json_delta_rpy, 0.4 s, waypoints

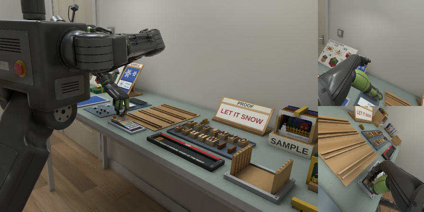R 373 -38 863, 0 -1 -100, 4 -100 1, 6, tips 11 37 124, 24 56 125, 6 60 126, -9 40 60, -21 39 54. L 495 152 1174, 51 -69 -51, -86 -43 -26, 96, tips 15 12 123, 21 -106 124, 4 -106 125, -13 -107 122, -28 -104 102. Base. Camera -461 -714 1229, 83 48 -30, 51 -86 4

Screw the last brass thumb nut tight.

{"right": {"position": {"x": -0.5, "y": 0.2, "z": -0.2}, "rotation": {"roll": 0.4, "pitch": -0.1, "yaw": -44.8}, "grip": 0.00, "thumb": {"thumb_x": 7.0, "thumb_y": 8.6, "thumb_z": -1.9}, "index": {"index_x": -1.3, "index_y": -3.8, "index_z": -1.5}, "middle": {"middle_x": 0.0, "middle_y": -6.9, "middle_z": -2.7}, "ring": {"ring_x": -0.5, "ring_y": 0.5, "ring_z": -2.8}, "little": {"little_x": 0.0, "little_y": 0.7, "little_z": -2.4}}, "left": {"position": {"x": -0.4, "y": -0.4, "z": 0.2}, "rotation": {"roll": 0.0, "pitch": -0.1, "yaw": 0.0}}, "base": {"forward": 0.1, "left": 0.1, "turn_left": 0.0}}
